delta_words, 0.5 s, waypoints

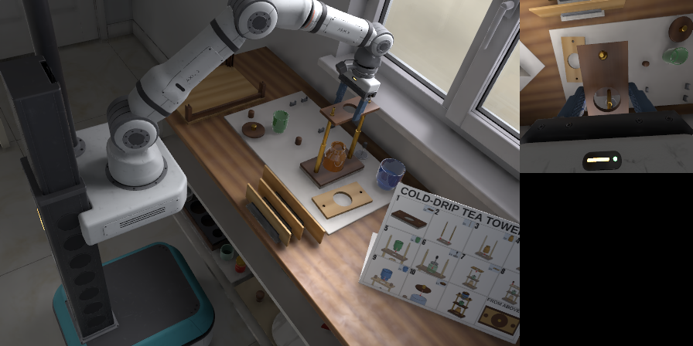R 356 853 1120, -12 99 -8, -55 0 83, 71. Base. Camera 1884, 8 71 69, 99 -11 0

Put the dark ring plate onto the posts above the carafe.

R down 70 away 1 close 10 B500500500
